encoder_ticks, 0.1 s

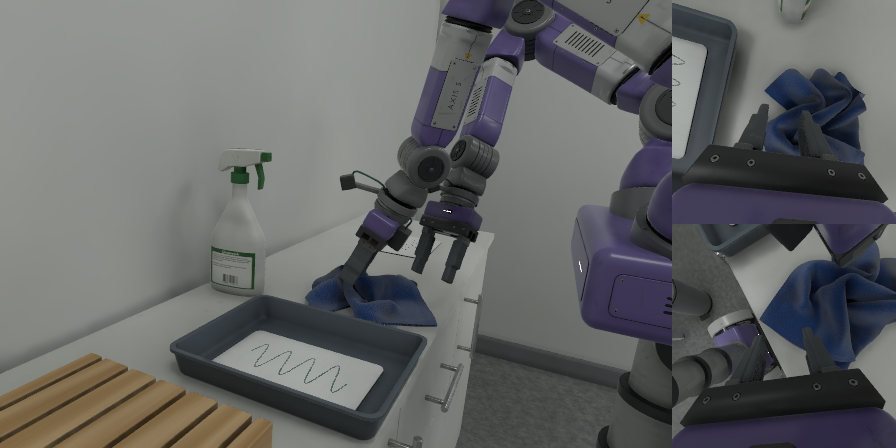R joints 11 49 15 130 46 -8 58, 369 -32 79, 13 42 -90, 95 -30 0, 52. L joints -30 57 -19 115 55 -15 145, 488 54 79, 44 3 -90, 7 -100 0, 43. Torso joints 315. Camera 214 767 338, 39 -89 -23, -91 -42 7
2175,2605,2215,3527,2575,1955,2703,52,1710,2701,1833,3356,2673,1874,3700,43,315

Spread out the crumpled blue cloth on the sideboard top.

2198,2671,2249,3497,2551,1917,2706,52,1664,2775,1739,3267,2761,1997,3656,43,315
